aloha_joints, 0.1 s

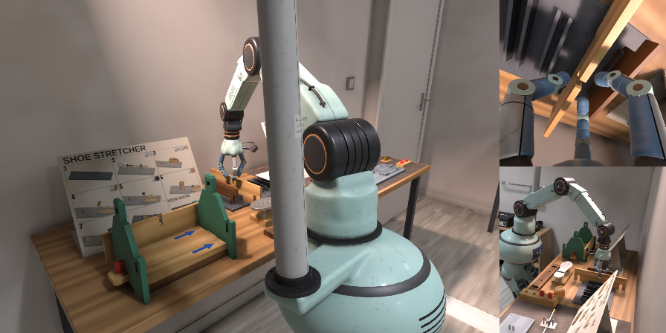R joints 18 48 74 3 51 -110, 575 -191 99, 1 0 -100, 0 100 0, 37, tips 0 -27 146, 22 13 147, -23 13 147. Torso joints 299. Base. Camera -367 546 510, 72 -63 -30, -66 -75 -1
[0.314, 0.843, 1.295, 0.046, 0.895, -1.913, 0.26, 0.000, -0.027, 0.146, 0.022, 0.013, 0.147, -0.023, 0.013, 0.147, 0.299, 0.000, 0.000, 0.000]

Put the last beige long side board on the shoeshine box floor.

[0.311, 0.890, 1.287, 0.041, 0.861, -1.916, 0.26, 0.000, -0.027, 0.146, 0.022, 0.013, 0.146, -0.023, 0.013, 0.147, 0.299, 0.000, 0.000, 0.000]
